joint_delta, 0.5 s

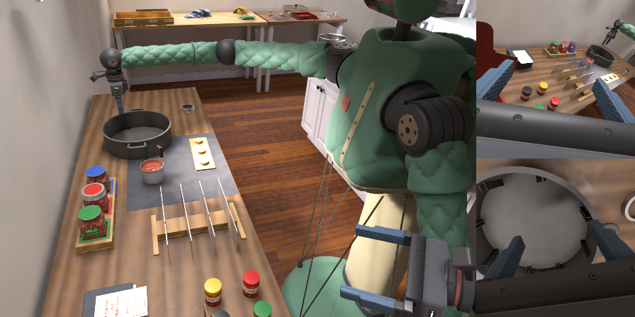R joints 79 51 -75 67 -99 92 5, 932 -546 154, 0 0 -100, 16 -99 -1, 92. L joints -5 29 65 136 -75 89 -15, 415 546 359, 79 -59 -18, -57 -81 14, 110. Torso joints 716. Base. Camera 671 856 784, -16 -82 -56, -98 17 2

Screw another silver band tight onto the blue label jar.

R508522497391501492152500 L500500500500500500500500 B500500500
